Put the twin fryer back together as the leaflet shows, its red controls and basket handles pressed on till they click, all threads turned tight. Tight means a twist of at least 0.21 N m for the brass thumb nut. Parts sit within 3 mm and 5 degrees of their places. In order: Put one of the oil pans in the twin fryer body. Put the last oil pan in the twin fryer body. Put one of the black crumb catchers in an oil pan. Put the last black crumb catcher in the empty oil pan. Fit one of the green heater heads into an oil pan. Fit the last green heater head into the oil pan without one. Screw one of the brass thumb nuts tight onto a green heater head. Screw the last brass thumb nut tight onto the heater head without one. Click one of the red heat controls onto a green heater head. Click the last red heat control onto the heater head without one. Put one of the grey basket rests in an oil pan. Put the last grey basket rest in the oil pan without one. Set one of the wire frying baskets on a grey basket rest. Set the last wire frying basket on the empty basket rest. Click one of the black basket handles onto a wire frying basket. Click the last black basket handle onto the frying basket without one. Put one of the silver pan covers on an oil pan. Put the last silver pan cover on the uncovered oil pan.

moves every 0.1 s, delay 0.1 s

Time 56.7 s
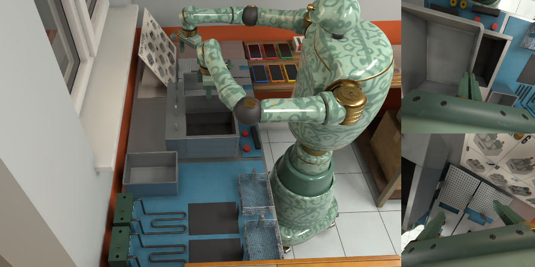C548 R490761605501600500431501573110e559715621 L510743519500600500504500400003e540699451

L501498533
L501498521
L500498510
hold
hold
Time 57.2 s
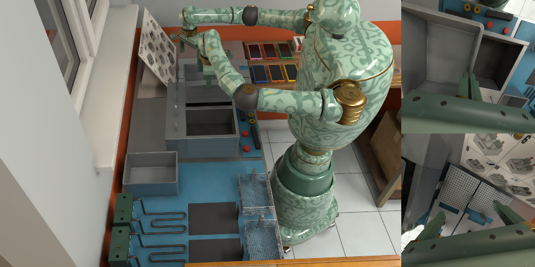C548 R490761605501600500431501573110e559715621 L510743531500600501504501400003e541699466

hold
hold
L501498500
L501497500
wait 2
L501498500502500500500
hold
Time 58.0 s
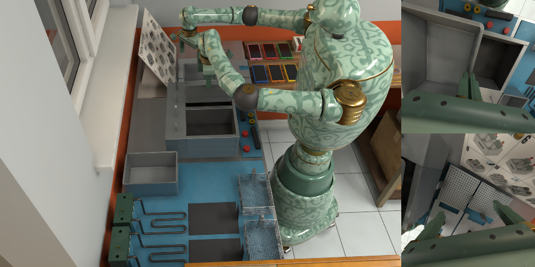C548 R490761605501600500431501573110e559716621 L510743531500600501504501400003e541698466

L501499500
L502504500
L503510501502501500500
L502513500
L502514500
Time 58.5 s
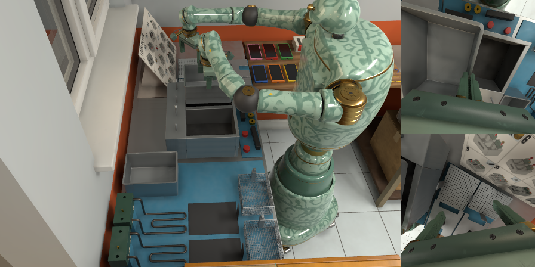C548 R490761605501600500431501573110e559715621 L510744531500600502504502400003e541700465

L501518500
L501524501
L501530500
L501533500
L501530500
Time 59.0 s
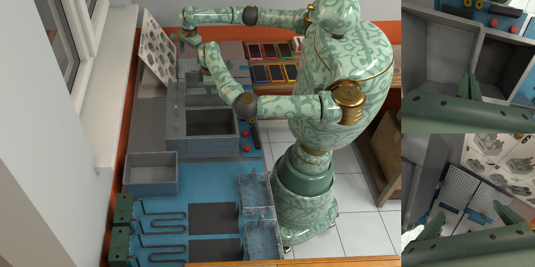C548 R490761605501600500431501573110e559715621 L510757532500600503503503400003e541709464

L501523500
L501516500
L501511500
L501505500
hold
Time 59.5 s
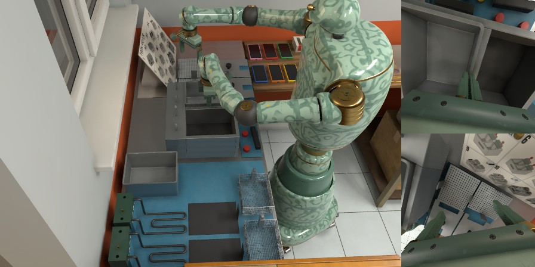C548 R490761605501600500431501573110e559715621 L510769532500600503503503400003e543716465

hold
L501500500500500500510
hold
L501500500
hold
